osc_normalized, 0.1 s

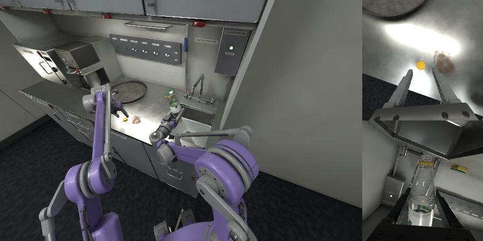R 545 -212 138, 70 -72 0, 69 67 -26, 58. L 704 128 59, 26 -9 -96, -36 -93 0, 52. Camera 32 -29 638, 63 -25 -74, -37 -93 0

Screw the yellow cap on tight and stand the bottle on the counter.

[0.000, 0.000, 0.000, 0.000, 0.000, 0.000, -0.34, 0.017, 0.000, -0.028, 0.000, 0.000, 0.000, 0.00]
